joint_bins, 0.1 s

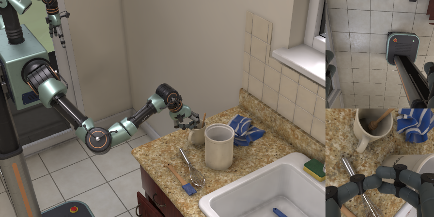R joints 20 52 93 52 -85 35, 577 -498 160, 46 0 -89, 75 -53 39, 0, tips 0 -6 128, 12 3 130, -12 4 130. L joints 13 121 139 -59 76 -49, 314 326 316, 0 0 -100, 0 -100 0, 126, tips 0 75 145, 12 -74 147, -12 -74 147. Torso joints 802. Camera -253 -1779 1339, 39 72 -58, 86 -51 -5

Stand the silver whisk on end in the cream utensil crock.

129 126 128 127 121 124 2 128 123 129 128 133 129 128 133 129 128 128 128 128 128 128 255 128 128 128 128 128 128 128 128 128 128
